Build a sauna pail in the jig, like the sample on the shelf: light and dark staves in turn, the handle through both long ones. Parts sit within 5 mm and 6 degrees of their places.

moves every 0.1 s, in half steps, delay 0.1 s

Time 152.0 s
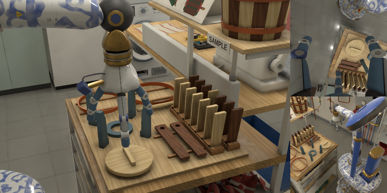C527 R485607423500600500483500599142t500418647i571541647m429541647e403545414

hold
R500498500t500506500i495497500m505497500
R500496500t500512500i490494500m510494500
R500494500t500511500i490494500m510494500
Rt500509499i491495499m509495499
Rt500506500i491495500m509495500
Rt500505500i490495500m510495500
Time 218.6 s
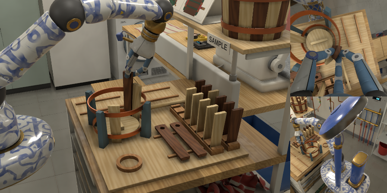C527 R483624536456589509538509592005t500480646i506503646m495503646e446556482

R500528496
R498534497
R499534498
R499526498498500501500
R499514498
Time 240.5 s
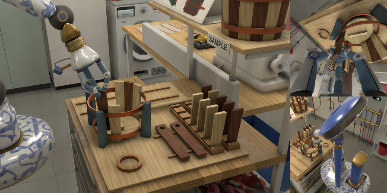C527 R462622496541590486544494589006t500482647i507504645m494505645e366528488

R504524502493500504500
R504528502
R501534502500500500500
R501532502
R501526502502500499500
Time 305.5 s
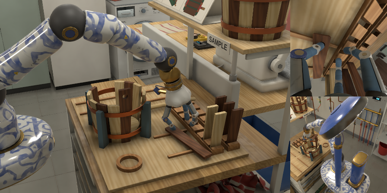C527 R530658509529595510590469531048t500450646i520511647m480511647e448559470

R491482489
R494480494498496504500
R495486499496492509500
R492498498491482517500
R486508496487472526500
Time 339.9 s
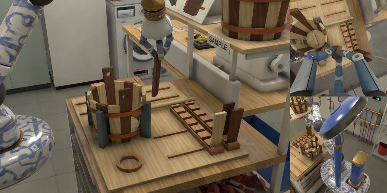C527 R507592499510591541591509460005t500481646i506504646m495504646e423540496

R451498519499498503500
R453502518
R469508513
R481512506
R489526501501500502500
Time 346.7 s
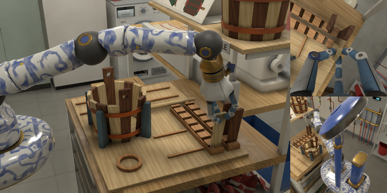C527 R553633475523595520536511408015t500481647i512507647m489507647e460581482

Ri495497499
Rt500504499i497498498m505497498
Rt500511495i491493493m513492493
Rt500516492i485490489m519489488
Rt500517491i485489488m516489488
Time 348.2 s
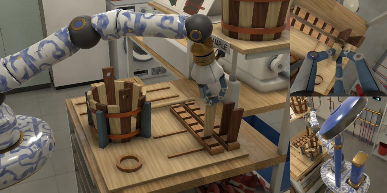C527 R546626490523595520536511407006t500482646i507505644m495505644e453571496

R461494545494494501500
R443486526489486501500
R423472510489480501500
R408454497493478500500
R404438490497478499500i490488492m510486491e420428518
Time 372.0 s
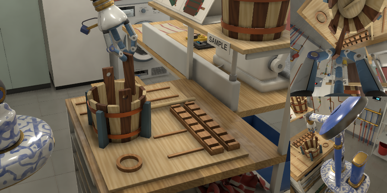C527 R478590499537592485566486574006t500482647i507505644m494505644e384526468

R387496532483552503500i497489495
R395500530484548504500
R408504525486544503500
R432504518488534502500t500520489i498488496m505485493
R459502512492522502500
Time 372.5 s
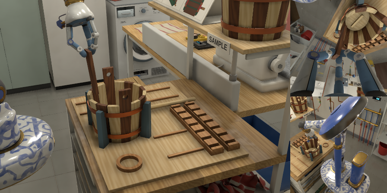C527 R451591505525588460590493542006t500482647i507504644m494505644e383526469

R479500507497512502500
R490500503
R497500502499502503500
R498500501
hold
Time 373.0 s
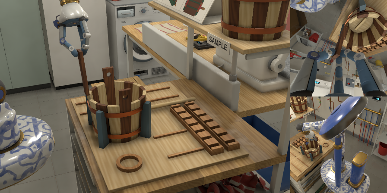C527 R448591506522588457593495537007t500482647i507504644m494505644e383526470

hold
hold
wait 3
R492498498502504499500
R486498496503506501500
R487498494503506501500
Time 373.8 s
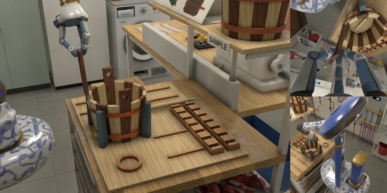C527 R447591506521588458593495536007t500482647i507504644m494505644e383526469

R490500494502504499500
R494500497502504499500
R495498499
hold
hold
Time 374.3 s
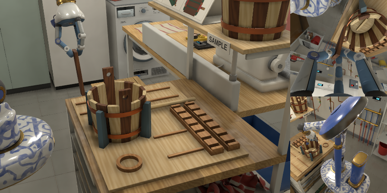C527 R445591505520589458594494532007t500482647i507504644m494505644e382526467

R500500500
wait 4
R509504504499500503500
R519508510
R518512511499502503500
R510516506
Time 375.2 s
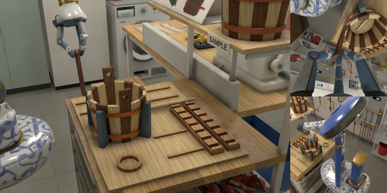C527 R447592507518589458595496532007t500482647i507504644m494505644e383526472

R505522501498500501500
R504526502499498498500
R504524502501500495500
R503518501504500491500
R505514501504500491500
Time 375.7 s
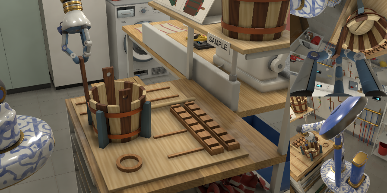C527 R449598507520588458595494532007t500482647i507504644m494505644e384526473

R506514503503500494500
R506528503
R505544501
R505558501
R505564501502500499500
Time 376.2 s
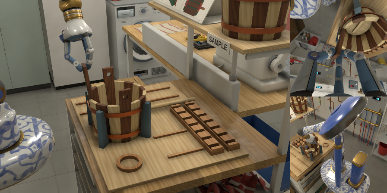C527 R450607508523588459594490532007t500482647i507504644m494505644e385526476

R503560501
R503550501
R503538501
R502528499
R500524500499500503500
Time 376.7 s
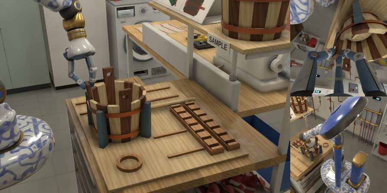C527 R451621508523588459594490532007t500482647i507504644m494505644e387526482

R501524502499500505500
R503530501
R503532501
R502532499
R500526500501498497500
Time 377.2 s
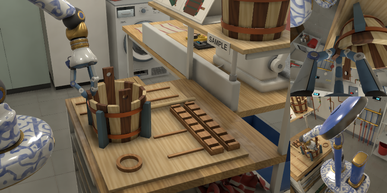C527 R452630508521589459595492532007t500482647i507504644m494505644e390527488

R500514500
R500504500502500499500
hold
hold
Rt500516492i497494497m506493496
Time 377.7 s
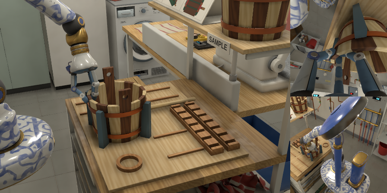C527 R452633508522589459594491532007t500482647i507504644m494505644e391527489

Rt500506498i499497499m501496499
Rt500499500i501500500m499500500
Rt500498500i501500500
Rt500498500i502500500m498500500
Ri503501500m497501500
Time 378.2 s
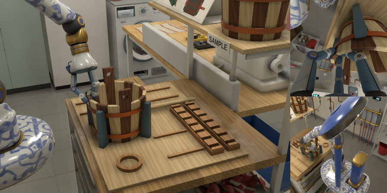C527 R452632508523589459594491532011t500479647i508505645m493506645e390527489

Rt500495499i508504500m492504500
Rt500490499i512507501m486507501
Rt500493500i511506502
Rt500498500i509505502m491504501
R498496501t500502500i507503502m496502501
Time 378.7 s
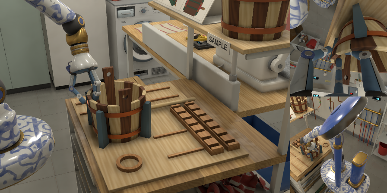C527 R452632508523589459594491532035t500471647i520512646m479512646e391527489

R497484502i506502501m498501501
R498472504
R505466504500492504500i501500500
R520464507503482510500i498499500
R545464514508468514500
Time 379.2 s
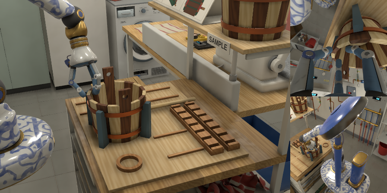C527 R453625510522590462592494538039t500473647i525514647m477513647e389527485

R568466523511454519500
R590474536510442522500
R602484550508436523500e546518564
R604498565506434519500e562528580
R600512574503434517500
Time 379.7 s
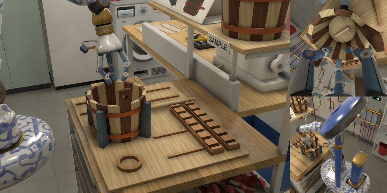C527 R477620522517596480560506580037t500473647i523513647m477513647e399531497

R594528575503434517500
R590542577504434516500
R581560573506438515500
R573574567506440515500
R567584561508442514500
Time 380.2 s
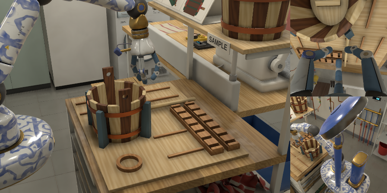C527 R501633542509599491503509600037t500473646i523513647m477513647e425548512

R561590557510444513500
R546580545510452510500
R530566531509464508500
R514548517506480506500
R506532506503492501500
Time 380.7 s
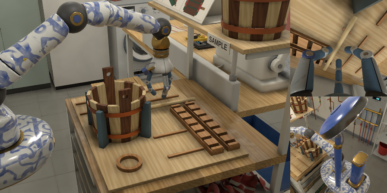C527 R512653553500600499465501594037t500473646i523513647m477513647e443569515

R499516503
R498508501
R500506500500500500500
hold
hold
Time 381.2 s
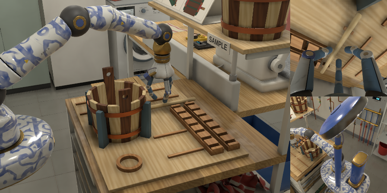C527 R512656553500600500463500593037t500473646i523513647m477513647e443570516

hold
hold
R500508500
R499518498
R499526498
R500528500
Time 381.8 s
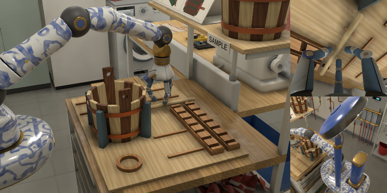C527 R512659553500600500463500593037t500473646i523513647m477513647e444571516

R500522500
R500514500
R499508498
hold
hold
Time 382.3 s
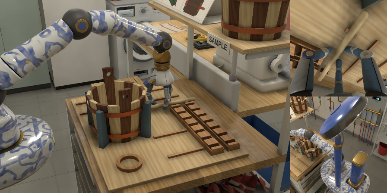C527 R512663553500600500463500593037t500473646i523513647m477513647e444572516

hold
Rt500504502i495498500m505497500
hold
Rt500504502i496498500
Rt500505501
Rt500505501i497498499m502497499
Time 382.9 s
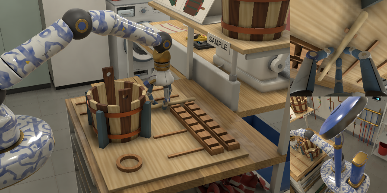C527 R511663553500600500463500593028t500478649i519511647m481511647e444572516

Rt500507500i497497499m503497499
Rt500508498i497496498m503496498
Rt500510497i497496498
Rt500511496i498496498m502496498
Rt500512496m501496498
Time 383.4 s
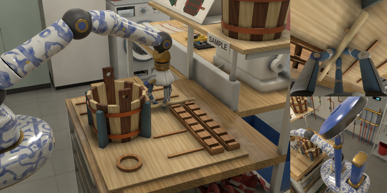C527 R512663553500600500463500593023t500484649i517511646m482511646e444572516

Rt500512495i499495499m500495499
Rt500513494i500494500
R500498500
R500492500
R500484500
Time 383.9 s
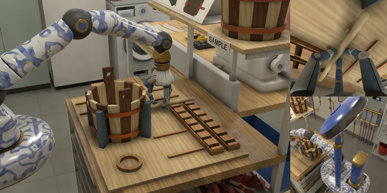C527 R512662553500600500463500593023t500485649i518512647m482512647e444572516

R500478500
R500474500
R500474500
R500476500
R500486500
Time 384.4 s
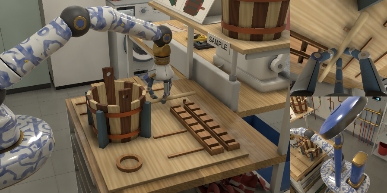C527 R512656553500600500463500593023t500485649i518512647m482512647e443569515

hold
hold
R495496499498508501500
R489488497499518503500
R478472494501534502500
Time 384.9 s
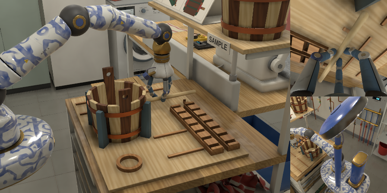C527 R511654553499600499470501595023t500485649i518512647m482512647e443568515

R468456488501552502500
R457438481502566503500e453442495
R448426474502578503500
R440420468500584504500
R437420462500586504500
